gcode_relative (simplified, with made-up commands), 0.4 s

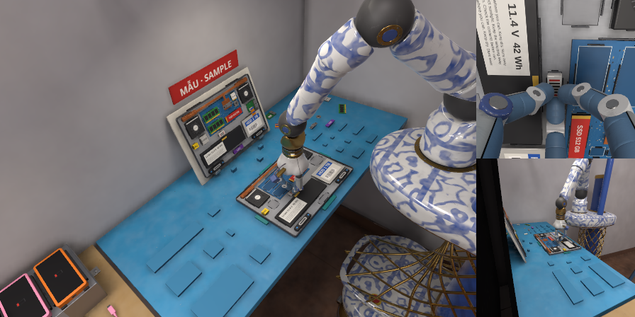R 387 241 31, -1 -1 -100, 87 -48 0, 3, tips 0 -11 147, 8 6 147, -7 4 147. Base. Camera 4 794 775, 56 -49 -67, -74 -67 -12

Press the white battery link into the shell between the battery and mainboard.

G91 G1 X0.0 Y0.0 Z0.0 A0.0 B0.0 C0.0 S12.2
M100 (thumb) 0.0 -11.2 1.6
M100 (index) 10.7 6.0 3.1
M100 (middle) -11.5 7.1 3.0
